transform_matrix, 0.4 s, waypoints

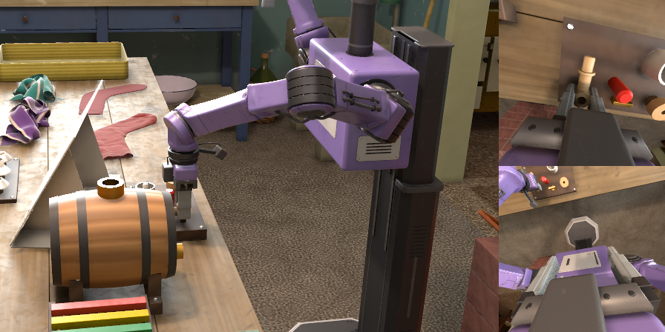R 291 -40 500, 0 0 -100, 0 -100 0, 94. L 509 171 56, 0 0 -100, 0 -100 0, 29. Camera 774 1875 874, -22 -90 -38, -97 22 4
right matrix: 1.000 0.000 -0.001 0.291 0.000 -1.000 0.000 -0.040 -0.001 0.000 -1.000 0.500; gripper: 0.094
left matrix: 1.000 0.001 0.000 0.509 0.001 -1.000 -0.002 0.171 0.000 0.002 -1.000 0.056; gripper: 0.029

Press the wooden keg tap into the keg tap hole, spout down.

right matrix: 1.000 0.000 0.000 0.291 0.000 -1.000 0.000 -0.041 0.000 0.000 -1.000 0.500
left matrix: 1.000 0.001 0.000 0.503 0.001 -1.000 0.000 0.205 0.000 0.000 -1.000 0.131; gripper: 0.020
